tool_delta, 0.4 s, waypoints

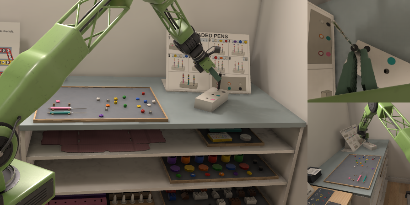R 334 483 1628, 70 71 12, 17 0 -99, 9. Base. Camera 579, 3 35 94, 100 -8 0

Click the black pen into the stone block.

R480499521500500500491 B500500500
